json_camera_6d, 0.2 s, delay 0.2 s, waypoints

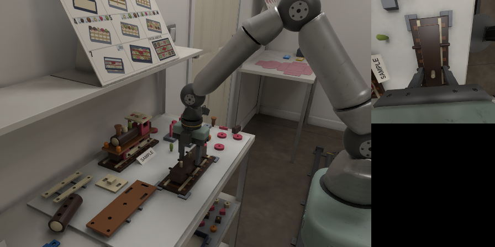R 13 118 987, -4 90 43, 89 23 -40, 48. Base. Camera 591, 4 -90 -43
{"arm": {"position": [0.013, 0.118, 0.987], "rotation": [0.459, -0.362, 0.811, 0.887, 0.228, -0.401], "gripper": 0.048}, "base": [0.000, 0.000, 0.000]}

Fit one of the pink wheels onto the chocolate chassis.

{"arm": {"position": [0.014, 0.098, 0.978], "rotation": [0.451, -0.366, 0.814, 0.892, 0.220, -0.395], "gripper": 0.049}, "base": [0.000, 0.000, 0.000]}
